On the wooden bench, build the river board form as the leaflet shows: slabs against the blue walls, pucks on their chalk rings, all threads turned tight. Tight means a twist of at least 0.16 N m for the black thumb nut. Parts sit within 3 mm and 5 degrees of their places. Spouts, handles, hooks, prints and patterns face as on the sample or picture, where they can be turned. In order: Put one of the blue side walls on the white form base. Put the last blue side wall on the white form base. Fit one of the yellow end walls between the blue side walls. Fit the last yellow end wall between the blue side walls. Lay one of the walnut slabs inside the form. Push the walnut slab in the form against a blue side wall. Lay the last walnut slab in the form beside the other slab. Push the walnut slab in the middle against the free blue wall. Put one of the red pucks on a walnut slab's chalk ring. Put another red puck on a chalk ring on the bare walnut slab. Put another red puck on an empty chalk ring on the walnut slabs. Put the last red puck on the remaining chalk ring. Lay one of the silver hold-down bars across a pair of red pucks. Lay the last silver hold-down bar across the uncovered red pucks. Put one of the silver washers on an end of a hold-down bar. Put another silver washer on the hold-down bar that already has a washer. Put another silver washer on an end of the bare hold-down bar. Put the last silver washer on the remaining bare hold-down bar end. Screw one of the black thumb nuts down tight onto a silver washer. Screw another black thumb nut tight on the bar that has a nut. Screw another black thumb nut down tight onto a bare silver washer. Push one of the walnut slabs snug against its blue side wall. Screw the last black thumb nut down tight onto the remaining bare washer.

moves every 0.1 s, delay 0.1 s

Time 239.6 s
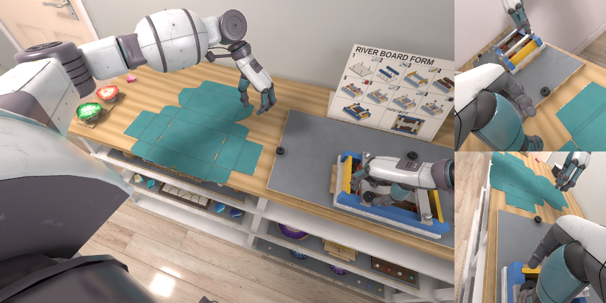C554 R598637317501600500432500573024t520526654i522588655m508554592e646601194 L526629396500600500416500554034t521469654i530415655m505415655e409573359

R485501513t503503499
R491501517t501504499
R499500519t500504499
R507500519
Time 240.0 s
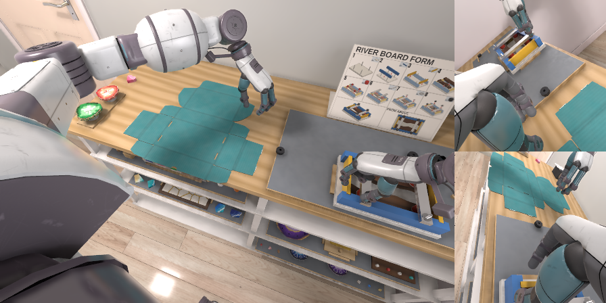C554 R593637322500600500432501573022t526528653i522588655m508554592e645604199 L526629396500600500416500554034t521469654i530415655m505415655e409573359

R514500515t496502500
R518501509t495500500
R519501500
R518501493t496496501
